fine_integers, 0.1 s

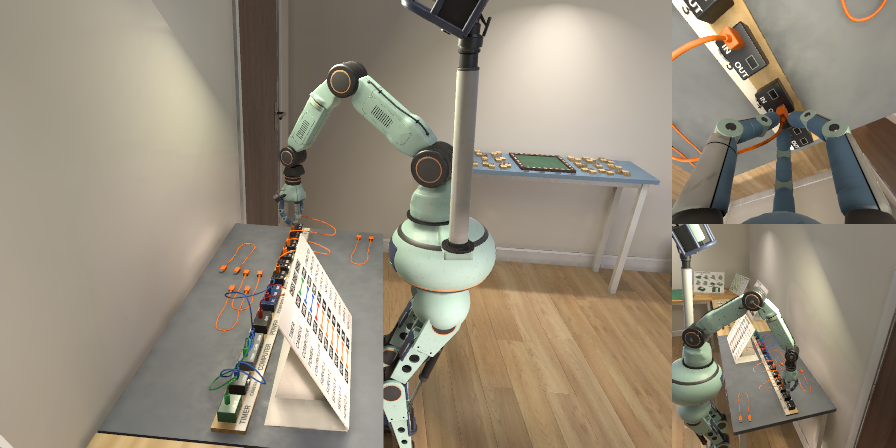R 458 -201 88, 0 1 -100, 50 -86 0, 14, tips 0 -15 146, 13 7 147, -14 8 146. Base. Camera 171 1476 843, 7 -91 -41, -99 -9 4
45788,-20111,8834,-30273,-8191,-28,1404,0,-1461,14634,1262,727,14683,-1386,777,14618,0,0,0

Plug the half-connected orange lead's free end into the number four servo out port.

45789,-20112,8468,-30272,-8194,-22,818,0,-1186,14631,1046,634,14670,-1113,626,14613,-2,-7,0
